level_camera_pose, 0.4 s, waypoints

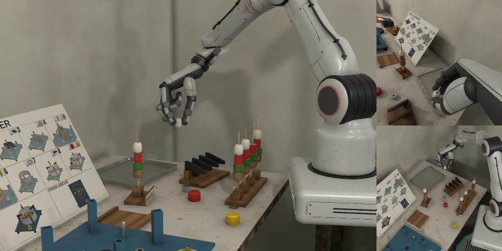R -35 338 1662, 2 95 -32, -99 -2 -13, 16, tips 22 47 177, 34 84 179, 9 84 178, -14 59 86, -30 57 78. Base. Camera 522, 0 21 98, 100 0 0
R491585666502595468401498487016t500500500i500500500m500500500r500500500l500500500 B500500500

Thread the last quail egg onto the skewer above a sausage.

R509575653513595470410499457001t501504499i499497498m500498499r500500501l501500500
